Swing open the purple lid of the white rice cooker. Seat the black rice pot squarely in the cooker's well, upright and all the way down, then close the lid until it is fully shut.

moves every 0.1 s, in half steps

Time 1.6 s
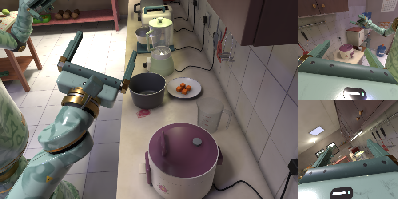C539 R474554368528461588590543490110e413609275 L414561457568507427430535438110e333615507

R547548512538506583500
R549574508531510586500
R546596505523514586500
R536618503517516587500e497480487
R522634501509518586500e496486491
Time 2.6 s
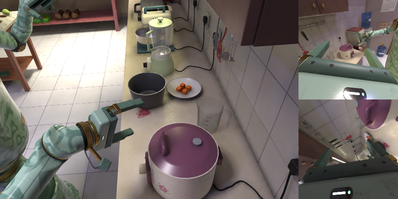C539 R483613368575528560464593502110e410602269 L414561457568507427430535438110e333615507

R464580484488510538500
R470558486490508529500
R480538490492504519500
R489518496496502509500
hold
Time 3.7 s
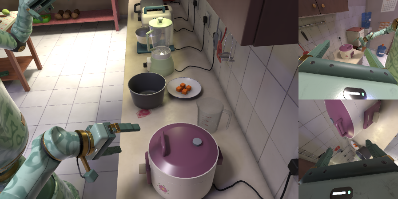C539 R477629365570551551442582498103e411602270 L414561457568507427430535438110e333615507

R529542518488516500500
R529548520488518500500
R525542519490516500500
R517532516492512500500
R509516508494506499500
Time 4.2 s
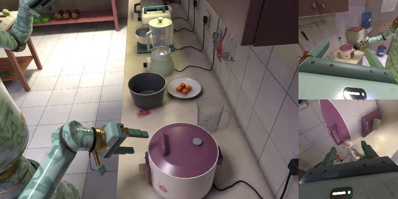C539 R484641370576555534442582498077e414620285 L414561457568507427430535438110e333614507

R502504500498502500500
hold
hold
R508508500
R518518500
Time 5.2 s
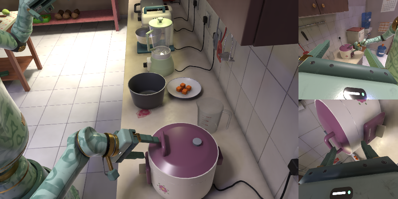C539 R492648370577555534443582498077e416622287 L414561457568507427430535438110e333615507

R516512501
R512512500
R508512500
R502512500
R502510498
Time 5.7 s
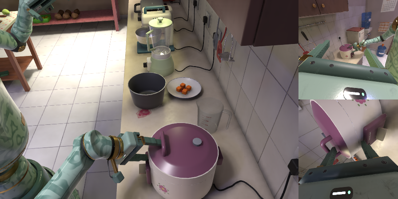C539 R495651371576555534442582498077e417623289 L414561457568507427430535438110e333615507

R502508498
hold
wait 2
R504500499500500500525
R504496499
R504496499
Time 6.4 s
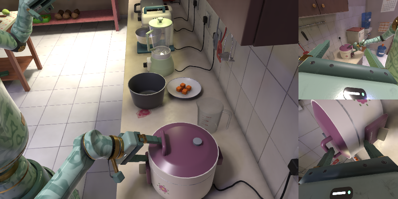C539 R495649370577554534443582498097e417622289 L414561457568507427430535438110e333614507

R502510500
R504506501
R508504502
R508502500
R508500500
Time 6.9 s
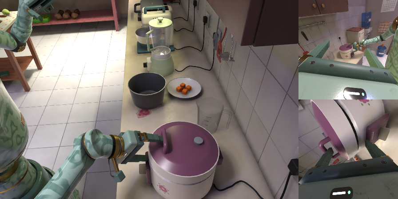C539 R496649370577554534443582498100e418622289 L413561457568507427430535438110e333615507

hold
hold
hold
R508486500499500506506
R512470500500500512500
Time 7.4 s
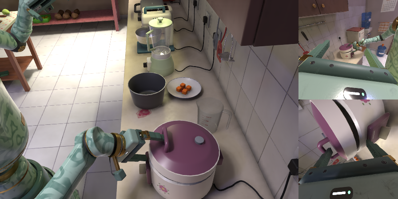C539 R496647370575557534440580497106e419621289 L414561457568507427430535438110e333615507

R524456501
R535448501500500498500
R529450500501500484500
R516454499502500472500
R506446501502500470500
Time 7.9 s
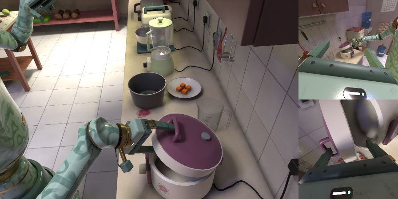C539 R503636371580549534449586498106e424619289 L414561457568507427430535438110e333615507

R504436503501502476500
R516434503500502482500
R530436502499502487500
R543434501497506493500
R553428501498508498500
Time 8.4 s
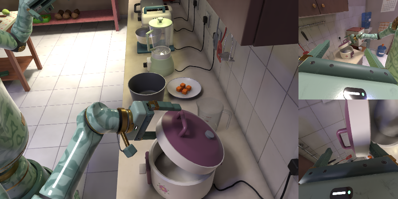C539 R510617371587539531460592498107e428617292 L414561457568507427430535438110e333615507

R565428501498510502500
R573432503496510501500
R581438502496510501500
R586446501496510501500
R587454502496510501500
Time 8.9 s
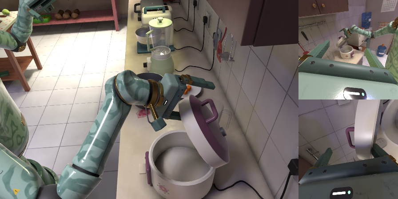C539 R531601372588542521458591498107e444611306 L414561457568507427430535438110e333615507

R589462502496510501500
R587470502496510501500
R583480503496510499500
R573490501496510499500
R561498502496508499500
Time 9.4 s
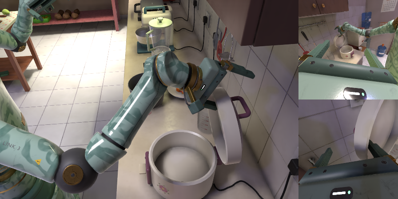C539 R554595373589544511456590498107e455602321 L414561457568507427430535438110e333615507

R547500501498506500500
R533502501
R516500499500502500500
R504500499
hold
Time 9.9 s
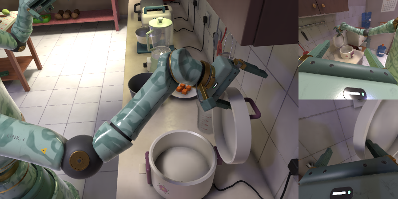C539 R560595373589544509456590499107e458599327 L414561457568507427430535438110e333615507

hold
R478498499
R451496498
R427494495
R413496496498498500500
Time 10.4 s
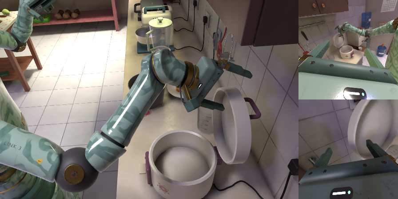C539 R548595372589544509456590498107e455603322 L414561457568507427430535438110e333615507

R408504512492494498500
R413512527486488497500
R432524543480480498500
R454532556476476499500
R467536561474474497500
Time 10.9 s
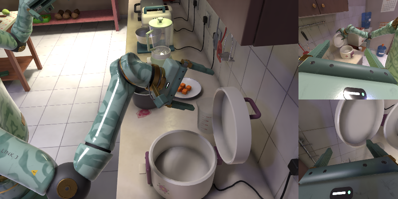C539 R530600383589544516461589476107e450610318 L414561457568507427430535438110e333615507

R471536561474474497500
R469536559474474497500
R469534559474472497500
R471534559474472497500
R471534559474474497500
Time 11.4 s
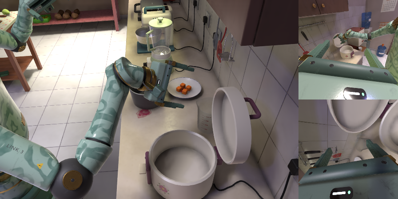C539 R522610399585546527474580446107e450611321 L414561457568507427430535438110e333615507

R469536559474474497500
R469536561474474499500
R469534559474474497500
R469534559476472497500
R468536557474472497500
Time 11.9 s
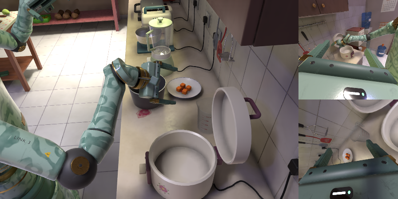C539 R514621416578551535493564424107e452611328 L414561457568507427430535438110e333615507

R468536557474474497500
R469536559474474497500
R469536559474474497500
R470534557474474497500
R468536557476474499500
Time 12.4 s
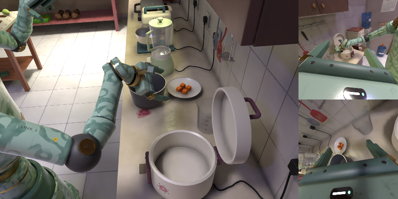C539 R506631432571558540515543411107e453610339 L414561457568507427430535438110e333615507

R468536557476474499500
R468536557474472497500
R470534557474472497500
R468534557474474497500
R469534553476476497500
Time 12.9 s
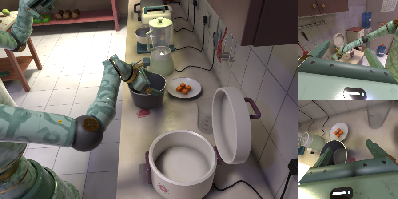C539 R497641448562566541539519410107e452608352 L414561457568507427430535438110e333615507

R471532549478476498500
R478524538482482498500
R485516525488488498500
R491508512494494499500
hold
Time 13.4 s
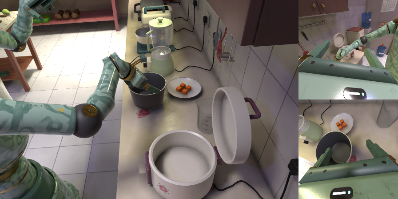C539 R493646455559570540550508414107e450606362 L414561457568507427430535438110e333615507

hold
hold
hold
R505516503500500500460
R512532509500498500460
R516544511500500500460
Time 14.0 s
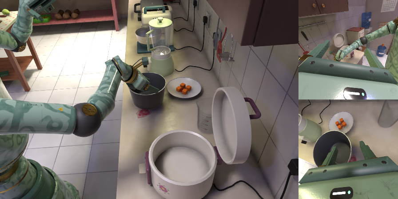C539 R495651457558571540550508414059e449606363 L414561457568507427430535438110e333615507

R518548512500500500477
R518546512
R516538510
R511530506
R506524501
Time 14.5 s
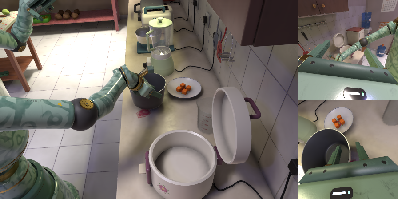C539 R499662459558571540550508414046e445607370 L414561457568507427430535438110e333615507

R500514500
hold
hold
hold
R500498500500500500460
R500498500500500500460
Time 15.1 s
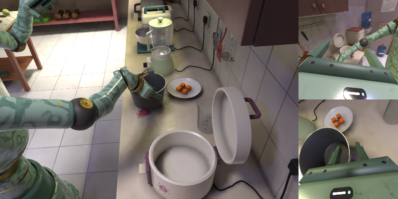C539 R499663459558571540550508414029e445608370 L414561457568507427430535438110e333615507

R500498500500500500460
R500498500500500500486
hold
hold
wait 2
R498484500502500500500
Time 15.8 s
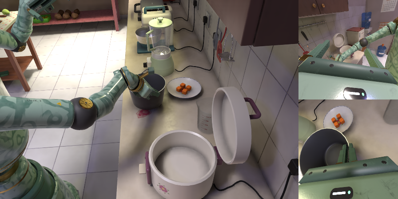C539 R499663460558571540550508414006e445608371 L414561457568507427430535438110e333615507

R498466500504500501500
R500450500506500501500
R500444502507500504500
R498450500
R498464500504500501500
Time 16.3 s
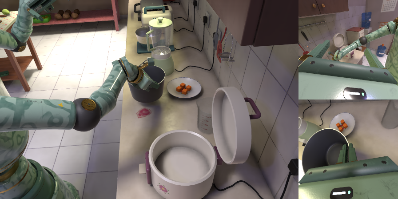C539 R499651460557570543550512414006e448605367 L414561457568507427430535438110e333615507

R500480500504500501500
R500492500
hold
hold
R502478490
R505456476502502500500
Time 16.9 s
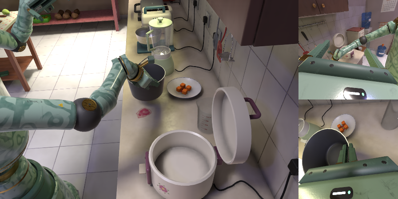C539 R499648459557570543550512414006e450604365 L414561457568507427430535438110e333615507

R507434465
R511422457502504502500
R515420446502506502500
R516428434502506500500
R519446418500506500500
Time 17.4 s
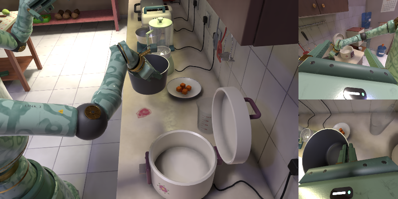C539 R502629446557571542547513413006e457599352 L414561457568507427430535438110e333615507

R523462407500508500500
R527480399502508500500
R528492395502508500500
R526498393500508500500
R526500395500508500500
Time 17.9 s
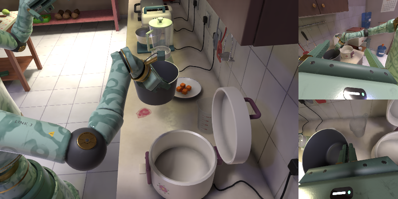C539 R509625419560571538541513410006e459597329 L414561457568507427430535438110e333615507

R526500395500508500500
R526498393502508500500
R526498395502508500500
R525498397500508500500
R524498403500508500500
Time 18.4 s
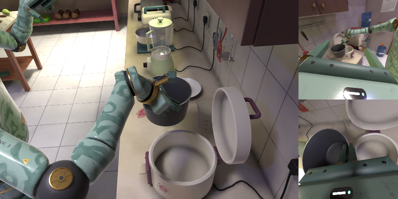C539 R517625390562571534535513407006e454593306 L414561457568507427430535438110e333615507

R521500406500508500500
R521498408500506500500
R521498408502506500500
R523498409502508500500
R522502413500508500500
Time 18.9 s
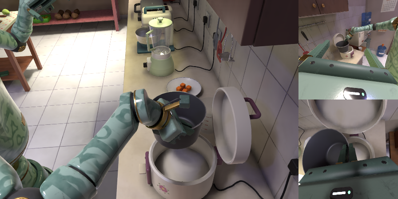C539 R523625365564571530529513405006e446587289 L414561457568507427430535438110e333615507

R518520424500506500500
R512540441500504498500
R507554467
R503562486500502500500
R498566498
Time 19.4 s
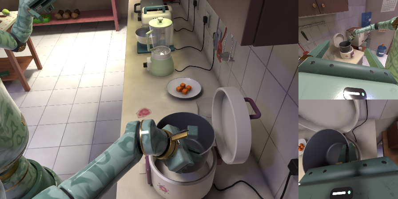C539 R526637352566570527526513404006e442587284 L414561457568507427430535438110e333615507

R498564500
R498558500
R498550500
R496536501
R496522499
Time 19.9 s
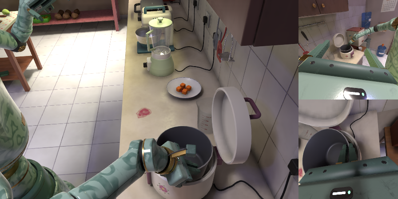C539 R526652352566571527526512404006e442594287 L414561457568507427430535438110e333615507

R498516500
R500514502
R498508502
R498504500
hold
hold
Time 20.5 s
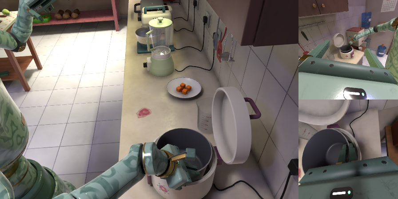C539 R526655352566571527526513404006e442595287 L414561457568507427430535438110e333615507

R500498500
hold
hold
hold
R500500500500500500518
hold
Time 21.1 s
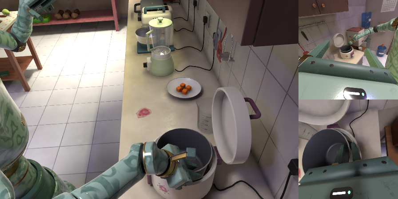C539 R526655352565571527526512404025e442595288 L414561457568507427430535438110e333615507

hold
R498498500
R498490500
R498472500
R502450502
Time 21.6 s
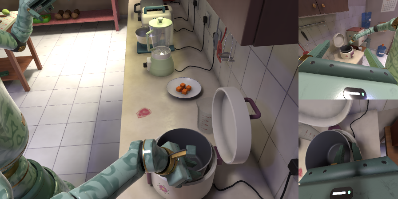C539 R526651352565571527526512404024e442593287 L414561457568507427430535438110e333615507

R506424509498504498500
R513408517497508495500
R521400529496510491500
R523400535496512491500
R525400538496512491500
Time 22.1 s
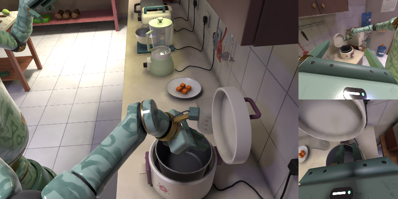C539 R531625359572567519518508402024e446589290 L414561457568507427430535438110e333615507

R527400536494512491500
R527400536494514489500
R527400536494514489500
R530404535496512491500
R538414532496510491500
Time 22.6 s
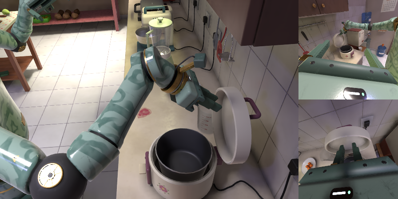C539 R539598369579561507507502400024e456586305 L414561457568507427430535438110e333615507

R560436525495508493500
R578462516497506495500
R586484508
R583504503
R569524502
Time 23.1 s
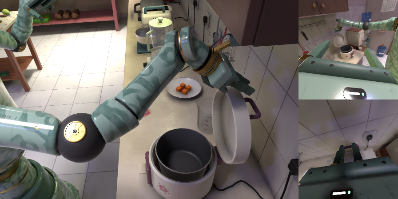C539 R561592372580559503503500400024e463580324 L414561457568507427430535438110e333615507

R543536501
R507540497
R473534494500500500500
R446518495
R427506495500500502500
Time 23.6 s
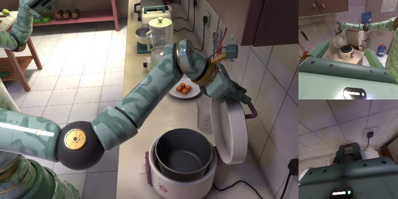C539 R556599372581559503503500400024e462583323 L414561457568507427430535438110e333614507

R413512496
R405520497501500506500
R401528496
R399534495499498506500e478510447
R401544496499498506500e477508452
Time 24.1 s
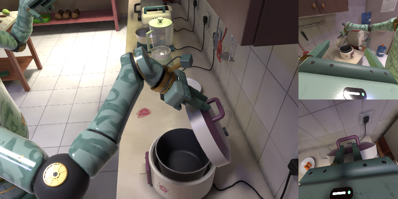C539 R530605371579561503504500400024e456588307 L414561457568507427430535438110e333615507

R405554497501500506500
R409564497501500506500
R417574497499500506500
R427580497499500506500
R437580497499500506500
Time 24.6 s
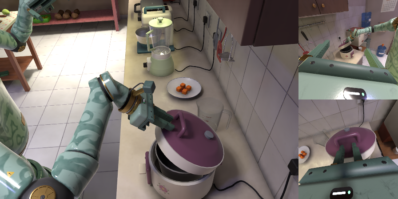C539 R507623370576565503504500400024e450593298 L414561457568507427430535438110e333614507

R449578498499500506500
R462570498
R474558499501500504500
R480550498
R486540499
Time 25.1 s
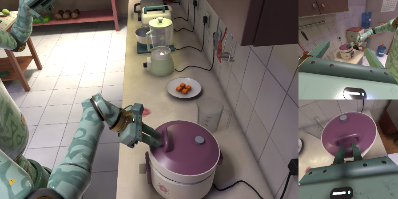C539 R499640370574567503504500400024e446599297 L414561457568507427430535438110e333614507

R490534500
R492528500
R494526499
R498526500
R498528500
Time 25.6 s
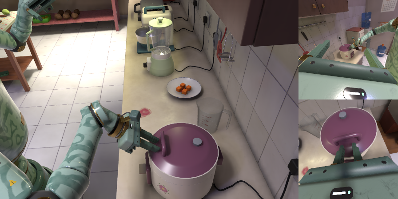C539 R498644370576565503504500400024e445602297 L413561457568507427430535438110e333614507

hold
R498524500
R496510499
R494492499
R492472500
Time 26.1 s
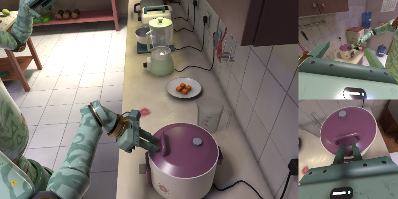C539 R497643370575567503504500400024e445602297 L414561457568507427430535438110e333615507

R492462500
R494476501
hold
hold
hold
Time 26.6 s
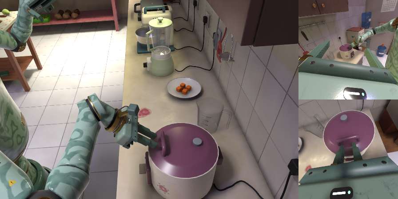C539 R496639370574567503504500400024e446600296 L414561457568507427430535438110e333614507

R488488500500500500540
R476476499500500500540
R462466498500502500540
R454458497500502500540
R451454498500500500540
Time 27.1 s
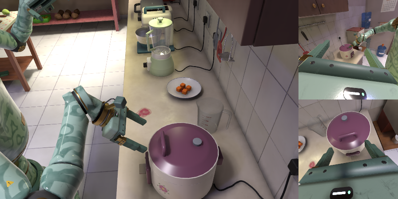C539 R487631369574567503504500400108e446599295 L414561457568507427430535438110e333614507

R453456499500500500513
R464466499
R474478499
R488488500
hold
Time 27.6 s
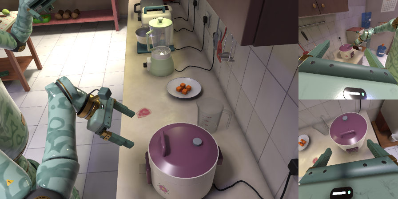C539 R480624369574567503504500400110e446599296 L414561457568507427430535438110e333614507

hold
hold
R498498500
hold
hold
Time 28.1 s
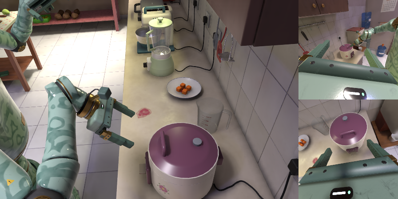C539 R480624369574567503504500400110e447599296 L414561457568507427430535438110e333614507

hold
hold
hold
hold
hold
